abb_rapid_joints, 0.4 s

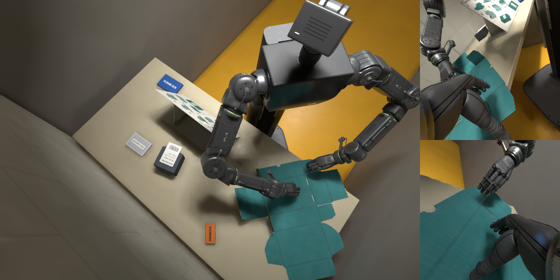R joints 51 34 -96 94 74 -32 -33, 384 -26 34, 0 0 -100, 4 100 0, 81, tips 13 -11 103, 18 89 104, 3 89 105, -10 90 102, -23 88 86. L joints 13 59 -61 113 74 -39 -54, 286 156 45, -1 -4 -100, -4 100 -4, 81, tips 13 11 103, 18 -89 104, 4 -90 105, -11 -90 103, -24 -88 86. Torso joints 838. Base. Camera 524 -354 1264, -35 0 -94, 15 99 -6
T_ROB_R: MoveAbsJ [50.8,34.2,-96.3,93.5,73.7,-31.8,-32.6], vmax, fine, tool0;
T_ROB_R: g_MoveTo 80.6;
T_ROB_R: Set_thumb [12.8,-10.6,103.2];
T_ROB_R: Set_index [17.8,89.1,104.2];
T_ROB_R: Set_middle [3.5,89.3,105.2];
T_ROB_R: Set_ring [-10.4,90.2,101.8];
T_ROB_R: Set_little [-23.5,88.1,85.6];
T_ROB_L: MoveAbsJ [13.2,59.1,-61.0,113.5,74.3,-39.4,-54.0], vmax, fine, tool0;
T_ROB_L: g_MoveTo 80.6;
T_ROB_L: Set_thumb [12.8,10.6,103.2];
T_ROB_L: Set_index [18.1,-88.7,104.4];
T_ROB_L: Set_middle [3.5,-89.7,105.3];
T_ROB_L: Set_ring [-11.0,-89.6,102.5];
T_ROB_L: Set_little [-23.8,-87.8,85.8];
Set_torso [838.4];
Set_base [0.0,0.0,0.0];

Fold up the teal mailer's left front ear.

T_ROB_R: Set_thumb [12.9,-9.9,103.0];
T_ROB_R: Set_index [17.7,89.4,104.4];
T_ROB_R: Set_middle [3.5,89.5,105.2];
T_ROB_R: Set_ring [-10.4,89.6,101.7];
T_ROB_R: Set_little [-23.4,88.2,85.7];
T_ROB_L: g_MoveTo 61.4;
T_ROB_L: Set_thumb [12.7,10.1,103.4];
T_ROB_L: Set_index [13.4,-88.7,103.4];
T_ROB_L: Set_middle [4.5,-39.1,74.6];
T_ROB_L: Set_ring [-9.4,-38.9,77.3];
T_ROB_L: Set_little [-19.3,-43.7,81.2];
Set_base [0.0,-0.2,0.0];
